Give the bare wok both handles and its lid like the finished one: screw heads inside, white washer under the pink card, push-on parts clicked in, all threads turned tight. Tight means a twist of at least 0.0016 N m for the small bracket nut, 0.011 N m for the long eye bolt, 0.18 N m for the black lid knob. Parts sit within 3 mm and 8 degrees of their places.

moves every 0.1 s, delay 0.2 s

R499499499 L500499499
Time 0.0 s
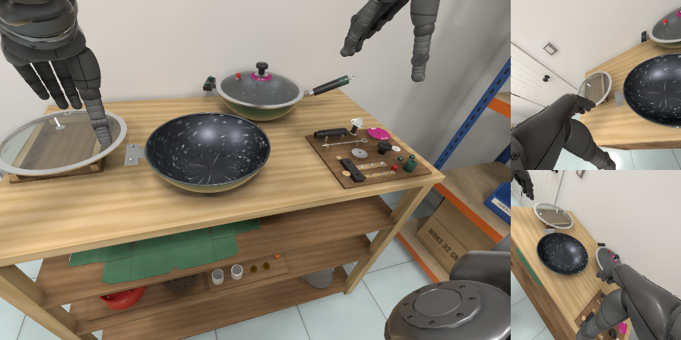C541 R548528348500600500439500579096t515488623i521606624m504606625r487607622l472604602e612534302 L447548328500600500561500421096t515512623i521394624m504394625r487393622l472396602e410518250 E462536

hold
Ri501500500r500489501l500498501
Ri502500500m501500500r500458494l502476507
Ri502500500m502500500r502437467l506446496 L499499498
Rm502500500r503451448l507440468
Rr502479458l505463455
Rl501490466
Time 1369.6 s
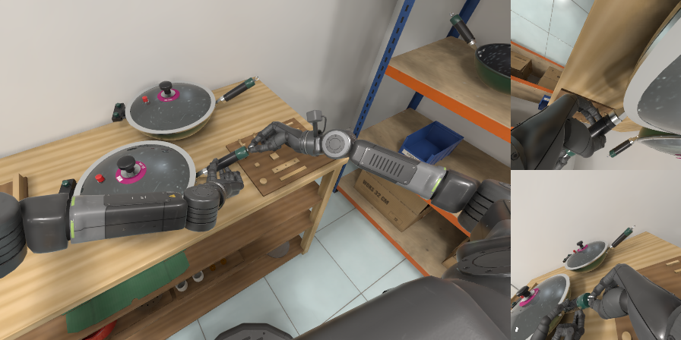C551 R498618364413545482481503598000t515541624i517552625m507544572r490540564l479539558e602590295 L475629357488502599454411497024t515473624i524434626m507434625r490457555l478458551e409572279 E478550

R499499499478512495500i500498499r500501498
R499499499470516493500i500497499
R499499499459521491500r500501499l501500499
R499498499454524490500t501503499i501497499
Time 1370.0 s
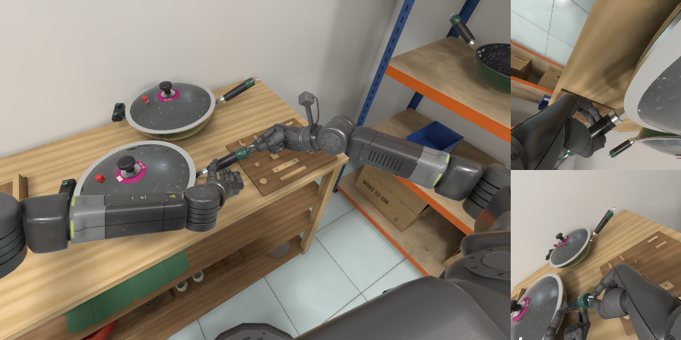C551 R498618364412545482499535594000t515541624i517552625m507544568r490541561l478540556e602584299 L475629357488502599454411496024t515473624i524434626m507434625r490457555l478458551e409572279 E478550

R499498499453524489500t501504499i501496498m500500499r500501499
R499498498452524489500t501505498i501496498m500500498r500501498l500500499e468494528
R499498498451525489500t501506498i501495498m500500497l500501498
R499498498452524490500t501507498i501495498r500501497
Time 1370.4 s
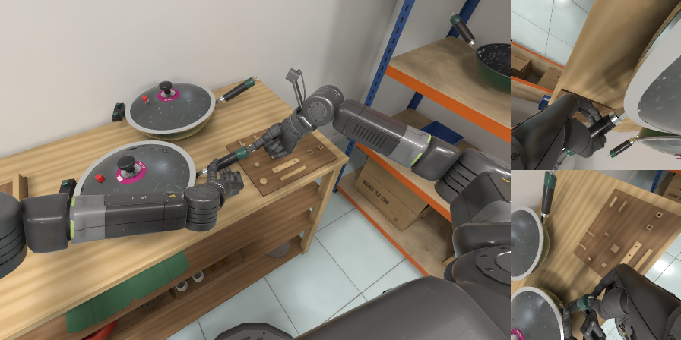C551 R498618364412545483532581548000t515541624i517551624m507544568r490542560l479540555e594584307 L475629357488502599454411497024t515473624i524434626m507434625r490457555l478458551e409572279 E478550

R498498498455522491500m500501498l500501498
R499498498469515493500m500501498r500501498
Rm500501498l500500498
Rt501504499i500497499l500500499
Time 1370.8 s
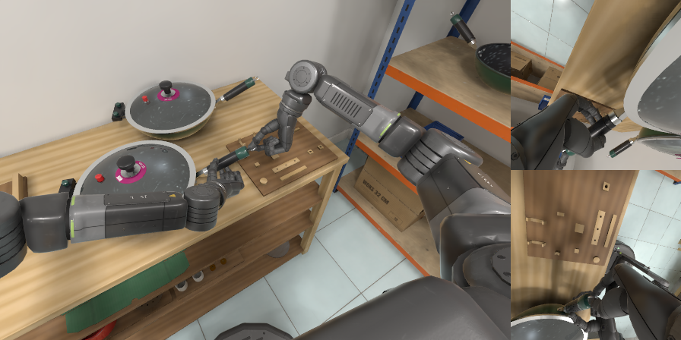C551 R498617364412545482548585477000t515543623i518550624m507544565r490543557l478542552e580581317 L475629357488502599454411497024t515473624i524434626m507434625r490457555l478458551e409572279 E478550

Rt500501500i499499500m500500501
Ri499500500m500499502r500499502l501499502 Lt503485496m499511496
Ri500499500m500499503l501499503
Rt501501500i500499500m500500501r500500501l500500501
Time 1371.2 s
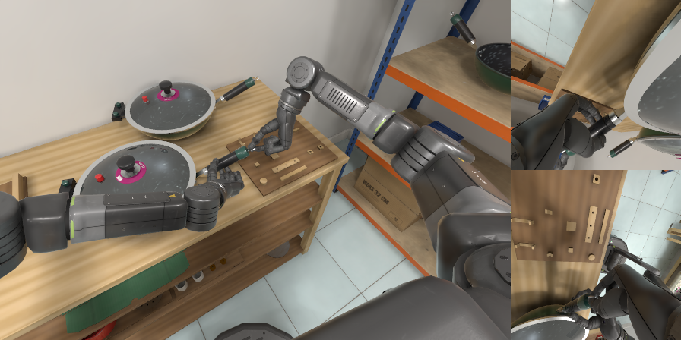C551 R498617363413545482549583472000t515542624i517550624m507545564r490543557l478542551e577581318 L475629357488502599454411496024t515473624i524434626m507434625r490457555l478458551e409572279 E478550

Rt500501500i500499500m500501499r500501499l500500499
Rt500500499i500501500m500501498
Rt500499499i500502499r500500499l500501499
Rt501496500i500505500m500499502r500499501l500500501
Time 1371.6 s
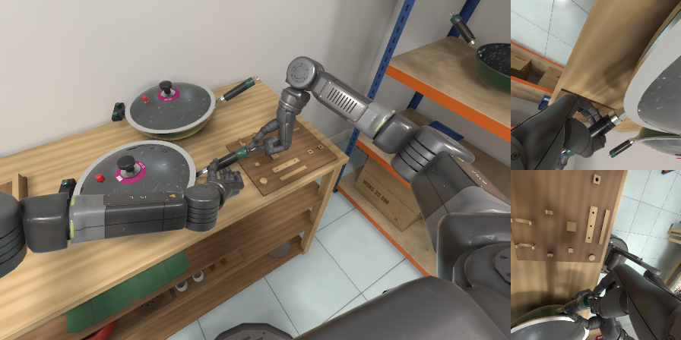C551 R498617364413545482549583472000t514541624i517551625m507545565r490543558l478541552e577581318 L475629357488502599454411496024t515473624i524434626m506434625r490457555l478458551e409572279 E478550

Rt501490501i499511501m500501503l500499504
Rt501486501i499515501m500499506r500497504
Rt500489500i498512500m500500504r500497504l500500503
R499499499508496502500i499507500m500498505r500498504l500500503
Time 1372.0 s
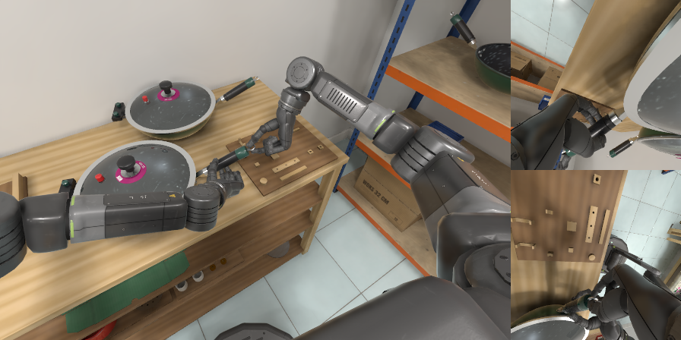C551 R498617364413545482549583472004t515534624i516559625m507545567r490542559l478540554e577581318 L475629357488502599454411496024t515473624i524434626m506434625r490457555l478458551e409572279 E478550

R499499499526487506500m500499504l500500502
R500499498541479509500r500500502
R501499498547476510500r499501503l501499502e538502477
R500499498548476511500
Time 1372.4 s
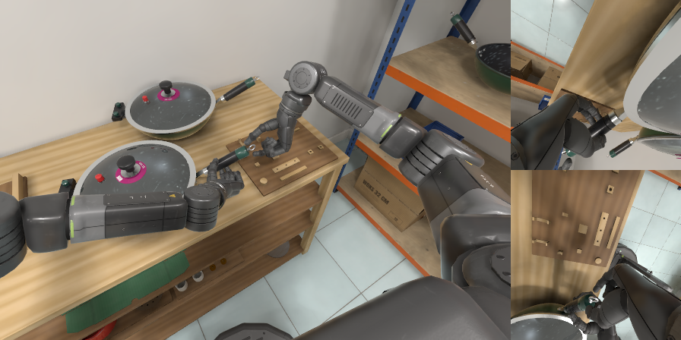C551 R498617364413545482546589498016t515525624i515569625m507543573r491539563l478540558e580582316 L475629357488502599454411497024t515473624i524434626m506434625r490457555l478458551e409572279 E478550

R500499499548476511500
R499499499547476510500
R499499500547476510500
R500499500542479510500e519501482
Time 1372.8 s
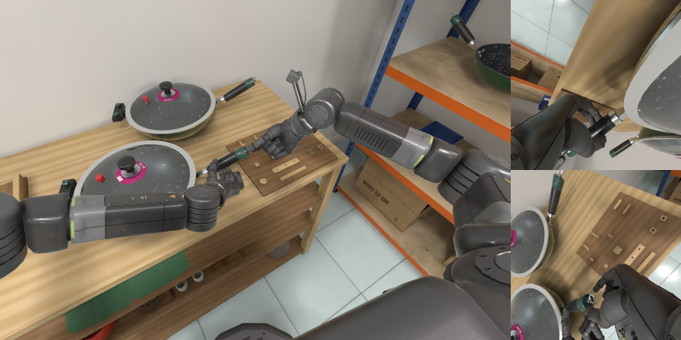C551 R498618364413545482521569569016t515525624i515569625m507543573r490540566l479539559e595584306 L475629357488502599454411496024t516473624i524434626m506434625r490457555l478458551e409572279 E478550

R500499499532484508500
R500499499523489505500e507496496 Lt501485496
R499499499520490504500
R499499500519491504500
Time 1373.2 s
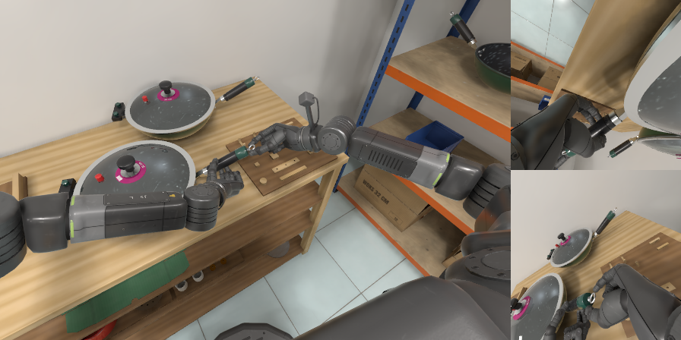C551 R498617364413545482490520597016t515525624i515569625m507543573r490540566l479539560e603583299 L475629357488502599454411496024t515473624i524434626m506434625r490457555l478458551e409572279 E478550

R499499500520490505500e495523488
R499498499520490505500e487541479
R499499498521489505500e479551474
R500499498522489504500e472551475
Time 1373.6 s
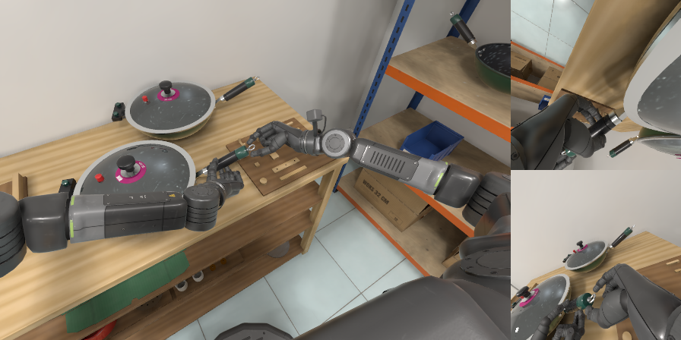C551 R498617364412545482477496597016t515525624i515569625m507543573r490540566l479539560e603587297 L475629357488502599454411496024t515473624i524434626m506434625r490457555l478458551e409572279 E478550

R500499498523489505500e463548478
R500498500530485506500e447548482
R499499500537481508500e440537495
R499500499543478509500
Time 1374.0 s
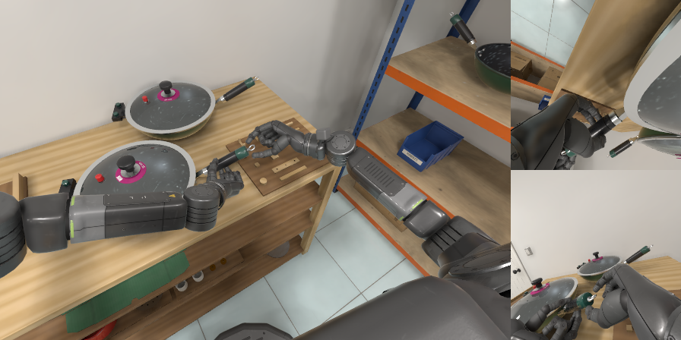C551 R498617364412545482464464586016t515525624i515569625m507543573r490540566l479539560e591607287 L475629357488502599454411496024t515473624i524434626m506434625r490457555l478458551e409572279 E478550

R499498499546477510500
R499497499535483508500
R499497498516492503500
hold
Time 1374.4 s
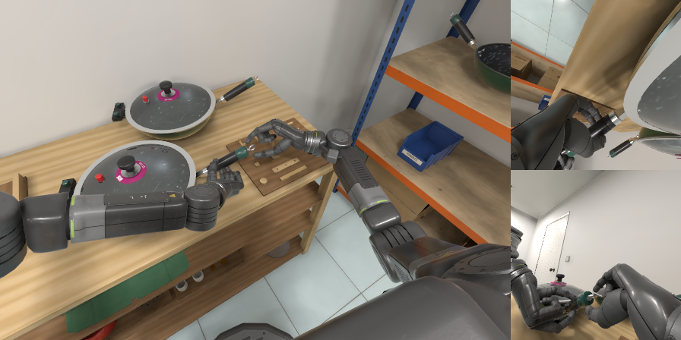C551 R498618365412544482453418532016t515525624i515569625m507543574r490540566l479539560e567615293 L475629358488502599454411497024t515473624i524434626m506434625r490457555l478458551e409572279 E478550

hold
hold
R499499499500500500500
Rt500503500i500497500
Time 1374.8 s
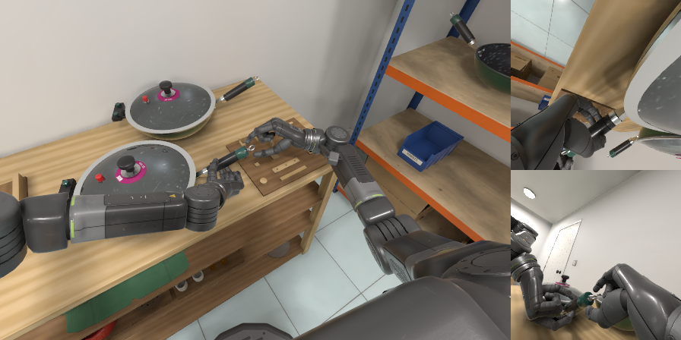C551 R498617364412545482452417529016t515525624i515569625m507543574r490540566l479539560e567615294 L475629357488502599454411496024t515473624i524434626m506434625r490457555l478458551e409572279 E478550

Rt500505500i500496500
R500499499i500496500
Rt500504500i500496500
Rt500503500i500496500
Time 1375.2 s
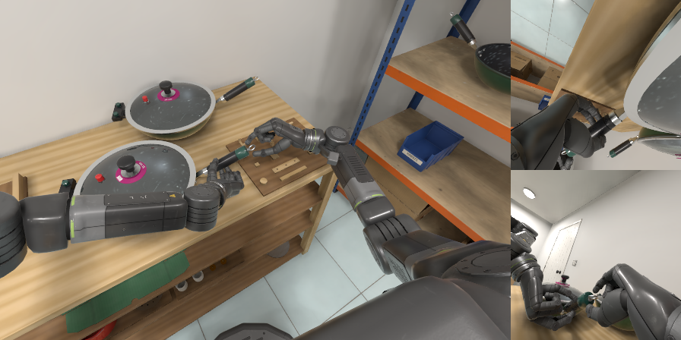C551 R498617364412545482452417529011t515528624i515566625m507543574r490540566l479539560e567615294 L475629357488502599454411496024t515473624i524434626m506434625r490457555l478458551e409572279 E478550

Rt500503500i500495500
Rt500504500i500495500
Rt500504500i501495500
R499498499495503498500t500504500i501495500
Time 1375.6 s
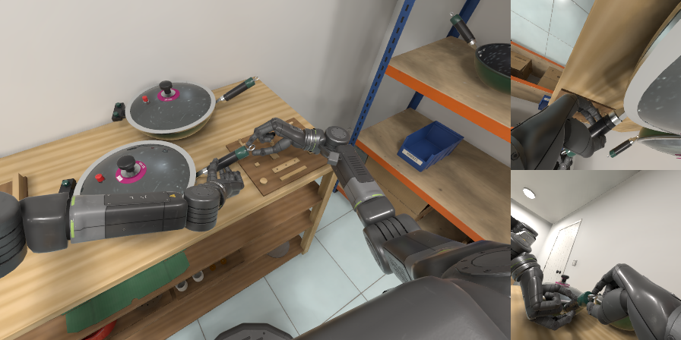C551 R498618364412545482452417529005t515532624i515561625m507543574r490540566l479539560e567615294 L475629357488502599454411496024t515473624i524434626m506434625r490457555l478458551e409572279 E478550

R499499499478511494500t500504500i501495500
R500500498462519491500t500504500i500495500
R500499497456523491500t500504500i500498500e548494477
R499497498458523492500t500504500i500501499e563470495
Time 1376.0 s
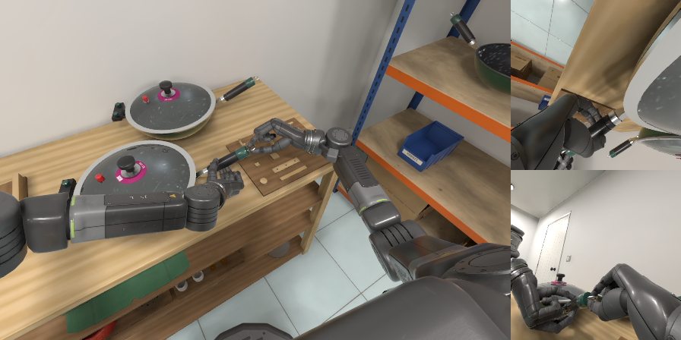C551 R498618364413546482452428550000t515537624i516555626m507543574r490540566l479539560e570616291 L475629357488502599454411497024t515473624i524434626m506434625r490457555l478458551e409572279 E478550

R499499498465519493500t500504500e559457510
R500500498473514494500t500503499i501494499
R499500499477512495500t501506497i502489497m500500497r500500497l500500497
R499498499478512495500t500504498l501500497
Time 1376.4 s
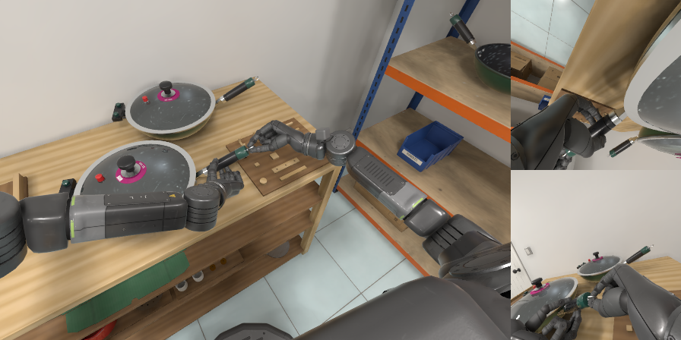C551 R498618364413545482467473591000t515542624i516556625m507543574r490540566l479539560e591607288 L475629358488502599454411496024t515473624i524434626m506434625r490457555l478458551e409572280 E478550

R499498498478511495500t501506498i501493498m500500497r500500497 Lt500486496
R500498497478511495500t501507498m500500497r500500497l501501498e510468517
R500499498477512495500t501504499i500497499m500500497l500500498
R499499499477512495500t501503499i500497499m500500497r500501497l500500498
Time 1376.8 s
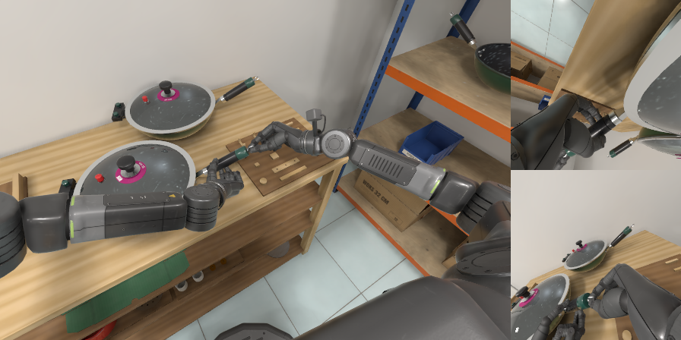C551 R498618364413545482482505598000t515541624i517550625m507543570r490540563l479539557e601591295 L475629357488502599454411496024t515473624i524434626m506434625r490457555l478458551e409572279 E478550

R499499499473514494500l500501499
R499499499464519492500r500502499
R499498499456523490500m500500501r500501500
R499498499453525490500e474494526
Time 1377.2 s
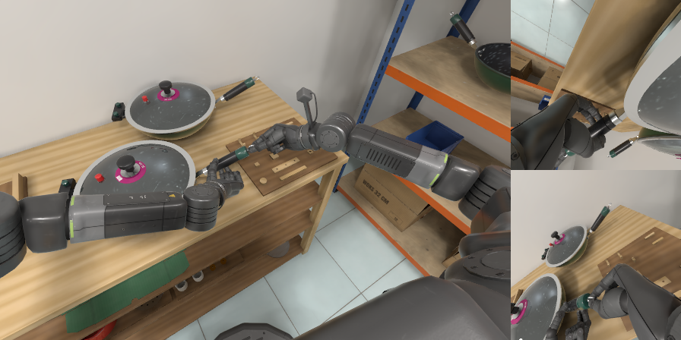C551 R498618364413545482502541591000t514540624i517550625m507543567r490541560l478540554e601585299 L475629357488502599454411497024t514473624i524434626m506434625r490457555l478458551e409572279 E478550

R498498498453524490500t501505499i501496499
R498498498452524489500t501506498i501495498m500501499r500500499l500500499
R498498498452524489500t501507498i501494498m500501498r500501499
R498498498452524490500t502508497i501493497m500500497r500501498l500500498
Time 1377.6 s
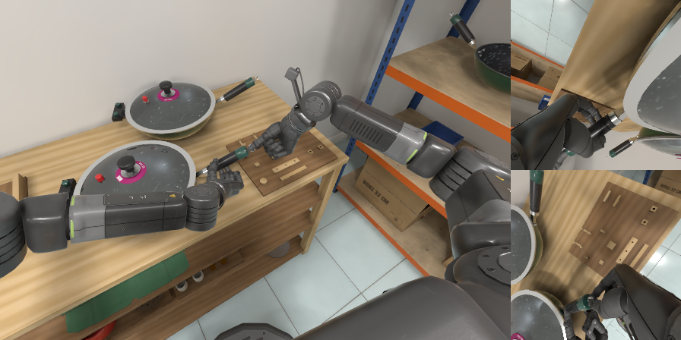C551 R498618364412545483535585540000t514540624i517550625m507544568r490541560l478541554e592584308 L475629357488502599454411496024t514473624i524434626m506434625r490457555l478458551e409572279 E478550

R498498497461519492500m500500497r500501498
R498498497479510496500t502509497i501493497r500501498l500501498
R499498498t502507498i501494498
Rt501506498i500495498l501500500
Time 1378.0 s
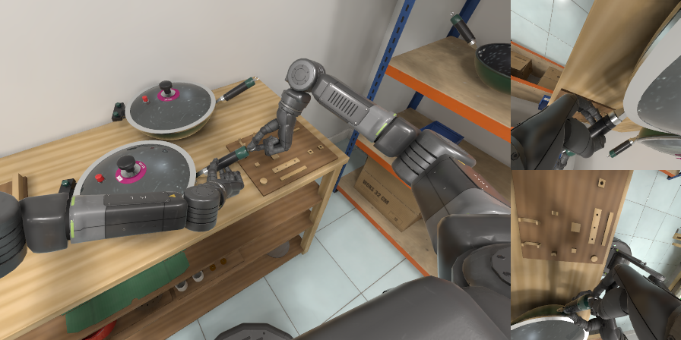C551 R498617363413545482549583474000t514541624i517549625m507544564r490542558l478541552e578582317 L475629357488502599454411497024t514473624i524434626m506434625r490457555l478458551e409572279 E478550

R499498499500500500500t501504499i500497499m500500501r500499501l501499501
Rm500500502r500499502l501499502
Rm500500503r500499502l500499502
Rt501502500i500499500m500499505r500500503l500499503
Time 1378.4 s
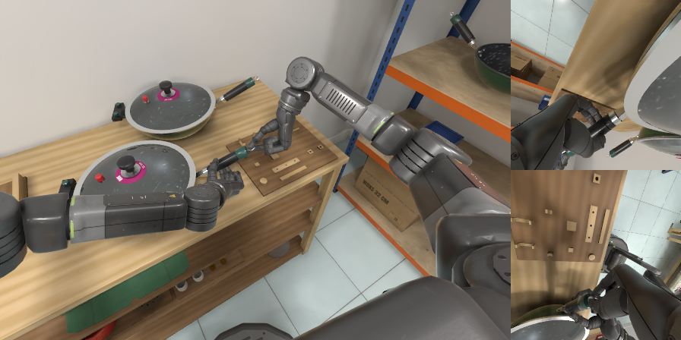C551 R498617364413545482549583471000t514541624i517550625m507544564r490542558l479541552e576582318 L475629357488502599454411496024t514473624i524434626m506434625r490457555l478458551e409572279 E478550

R499499498t501499500i500502500m500499505r500500503l500499504
Rt500495500i499506500m500500505r500500503l500499504
Rt500494500i499507500l500500502
Rt501495500i499509501r500499502
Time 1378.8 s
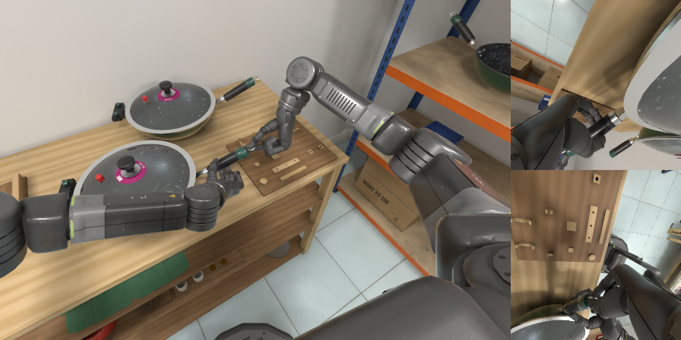C551 R498617364413545482549583472000t514540624i517551625m507543570r490542561l478539556e576582318 L475629357488502599454411496024t514473624i524434626m506434625r490457555l478458551e409572279 E478550

Rt501492500i499514499m500500501l501500501
Rt501489500i499513499m500500501r500500502 Lt502486496
Rt500492500m500500501r500500502l500500501
Rl500500501
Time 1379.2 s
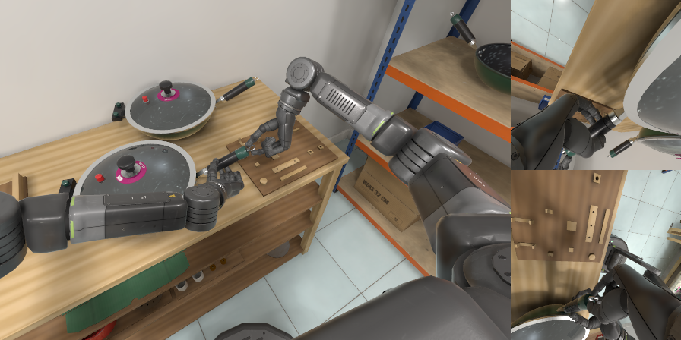C551 R498617363413545482548583472010t515529624i515565625m507544573r490541564l479539558e576582318 L475629357488502599454411496024t514473624i524434626m506434625r490457555l478458551e409572279 E478550

Rm499500501
Rr500499501
Rm500500501
hold
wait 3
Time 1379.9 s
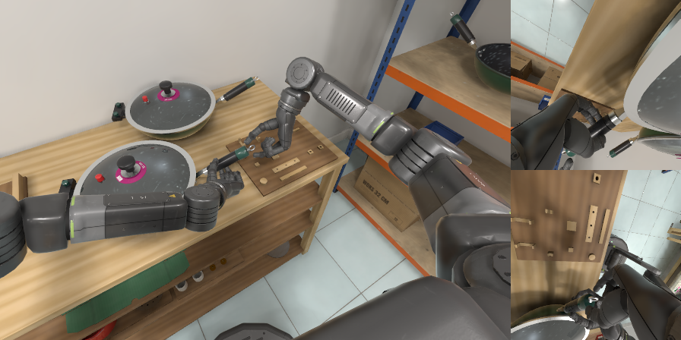C551 R498617363413545482548583472017t515525624i515569625m507544574r490540566l479539559e576582318 L475629357488502599454411496024t515473624i524434626m506434625r490457555l478458551e409572279 E478550

R499499499509496502500
R500499499527486506500
R501499499541479509500
R501499498547476510500e537502478
R500499498547476510500
